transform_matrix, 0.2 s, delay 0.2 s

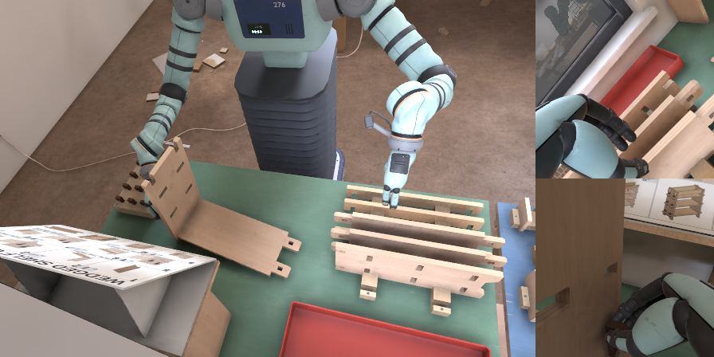R 618 -189 897, 29 57 -77, 96 -16 25, 4, tips 13 31 104, 18 48 105, 3 48 105. L 546 358 1003, 1 1 -100, -100 4 0, 20, tips 13 -23 105, 18 -56 106, 3 -55 106. Base. Camera 991 298 1692, -53 -26 -81, -23 96 -15
right matrix: -0.017 0.955 0.295 0.618 0.807 -0.160 0.568 -0.189 0.590 0.248 -0.769 0.897; gripper: 0.004; thumb: 0.013 0.031 0.104; index: 0.018 0.048 0.105; middle: 0.003 0.048 0.105
left matrix: -0.037 -0.999 0.005 0.546 -0.999 0.037 0.005 0.358 -0.005 -0.005 -1.000 1.003; gripper: 0.020; thumb: 0.013 -0.023 0.105; index: 0.018 -0.056 0.106; middle: 0.003 -0.055 0.106
base: 0.000 0.000 0.000

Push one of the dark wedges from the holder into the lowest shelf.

right matrix: 0.117 0.977 0.177 0.622 0.785 -0.200 0.586 -0.190 0.608 0.071 -0.791 0.896; gripper: 0.000; thumb: 0.014 0.046 0.099; index: 0.017 0.040 0.101; middle: 0.004 0.041 0.102
left matrix: -0.037 -0.999 0.005 0.547 -0.999 0.037 0.005 0.358 -0.005 -0.005 -1.000 1.003; thumb: 0.013 -0.023 0.104; middle: 0.003 -0.055 0.105
